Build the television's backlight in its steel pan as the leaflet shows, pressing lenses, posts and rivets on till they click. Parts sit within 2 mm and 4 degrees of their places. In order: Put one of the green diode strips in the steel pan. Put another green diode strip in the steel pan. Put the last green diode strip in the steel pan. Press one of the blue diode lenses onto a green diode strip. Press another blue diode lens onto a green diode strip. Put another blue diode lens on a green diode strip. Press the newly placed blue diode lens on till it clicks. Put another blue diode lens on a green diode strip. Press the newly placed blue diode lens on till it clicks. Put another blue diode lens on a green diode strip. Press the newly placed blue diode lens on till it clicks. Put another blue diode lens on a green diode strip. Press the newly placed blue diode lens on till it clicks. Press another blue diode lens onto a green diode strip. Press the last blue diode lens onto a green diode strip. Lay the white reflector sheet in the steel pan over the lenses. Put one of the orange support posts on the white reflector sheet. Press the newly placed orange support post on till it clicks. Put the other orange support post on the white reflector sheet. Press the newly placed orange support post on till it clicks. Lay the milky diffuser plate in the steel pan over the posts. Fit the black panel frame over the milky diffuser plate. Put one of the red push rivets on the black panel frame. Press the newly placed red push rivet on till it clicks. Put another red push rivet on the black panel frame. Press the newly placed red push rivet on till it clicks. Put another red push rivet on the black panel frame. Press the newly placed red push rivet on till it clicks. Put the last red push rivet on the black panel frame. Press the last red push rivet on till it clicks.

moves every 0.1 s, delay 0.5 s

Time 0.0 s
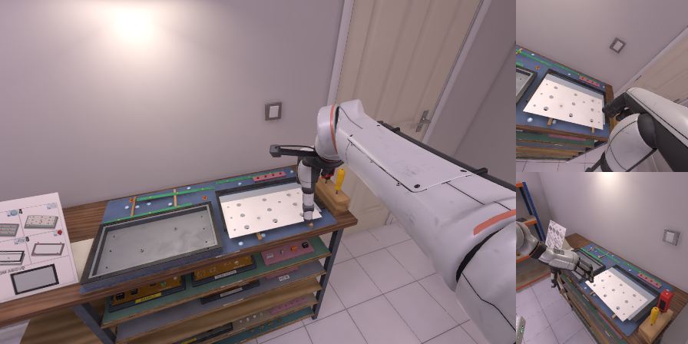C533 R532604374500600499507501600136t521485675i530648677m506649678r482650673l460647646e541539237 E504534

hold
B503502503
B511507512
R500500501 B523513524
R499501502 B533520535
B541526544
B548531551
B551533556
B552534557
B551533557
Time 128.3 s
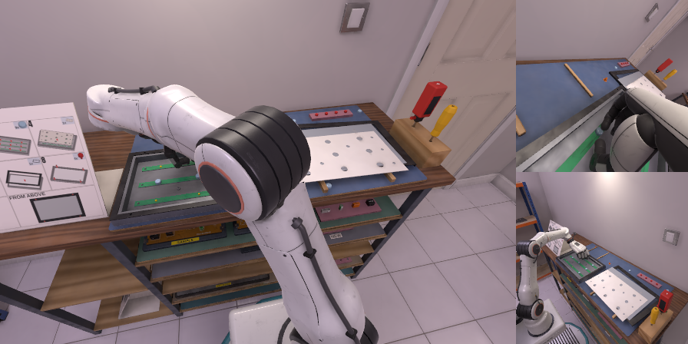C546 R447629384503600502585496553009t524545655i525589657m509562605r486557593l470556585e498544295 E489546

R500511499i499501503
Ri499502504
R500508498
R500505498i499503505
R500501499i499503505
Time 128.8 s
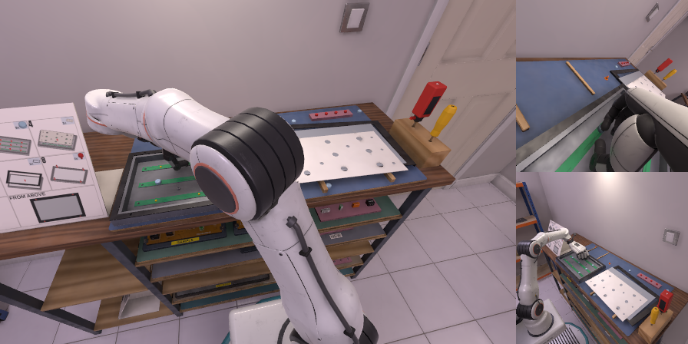C546 R446631384504600503585495553007t524545655i525586654m509562605r486557593l470556585e496545296 E489546

R501497499i499503505
R502496499
hold
hold
Ri499501500
hold
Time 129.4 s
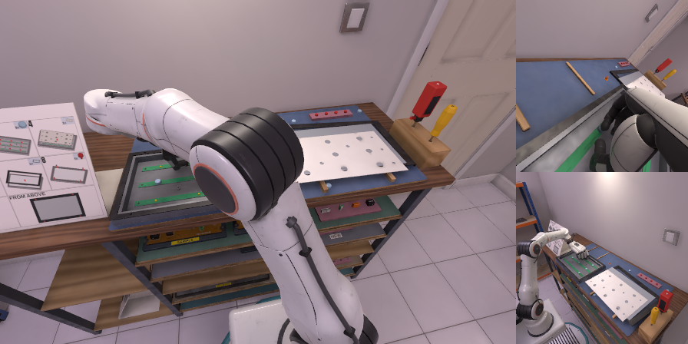C546 R446630384504600503585495553008t524545655i525587656m509562605r486557593l470556585e496545296 E489546

R505493502i500500499
R512482507i500500499
R523477515500501500500i500499498
R534481523500502500500
R541488527500502500500i500499499
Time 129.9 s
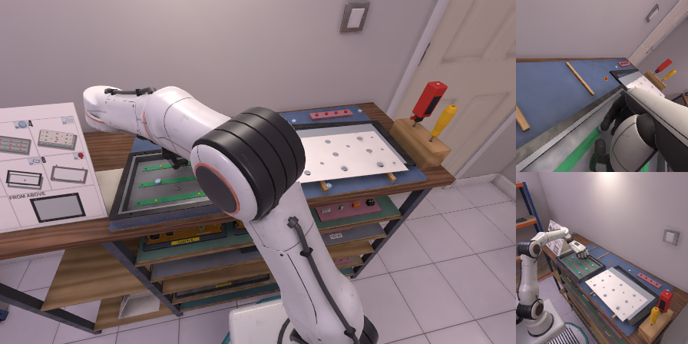C546 R446629384504600502584496553009t524545655i524589659m509562605r486557593l470556585e497545295 E489546

R543494528500502500500
R544496529501502500500
R544498529501502500500
R544499529501502500500
R544499529501502499500
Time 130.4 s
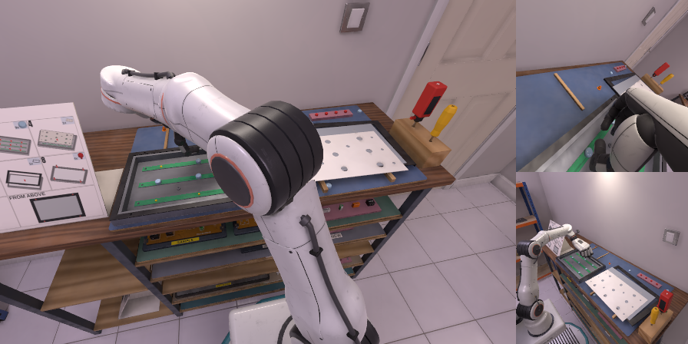C546 R458621392504600502586496552008t524545655i525588657m509562605r486557593l470556585e501543296 E489546

R544499529501503499500
R543499529
R544499529501502500500
R543499529501502499500
R544499529501502499500
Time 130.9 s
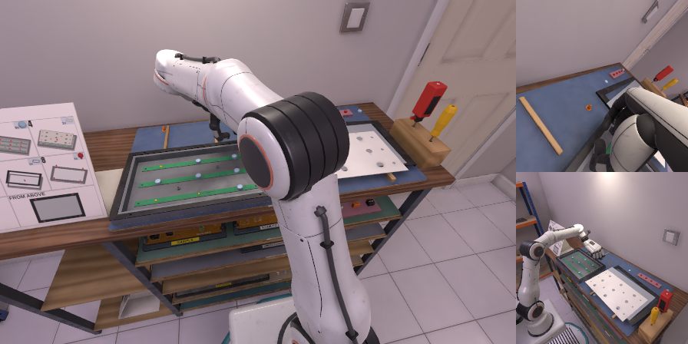C546 R481620408503600501587497549008t524545655i525588657m509562605r486557593l470556585e509542300 E489546

R543499529502502499500
R543500529502502500500
R543501529501502500500
R543503528501502499500
R541506528501502499500
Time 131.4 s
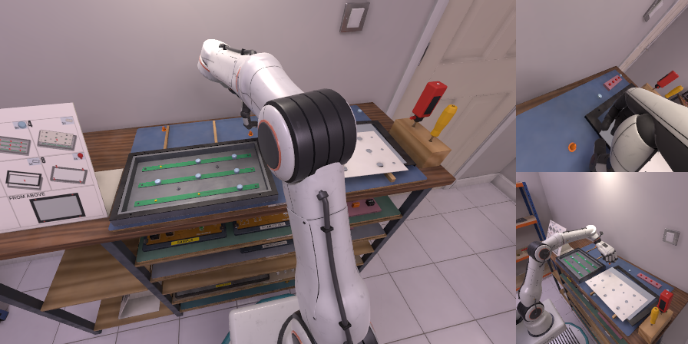C546 R505620424503600500589497545008t524545655i525588657m509562605r486557593l470556585e514544308 E489546

R534511524501502499500
R523516516
R512514508502501500500
R504506502
hold
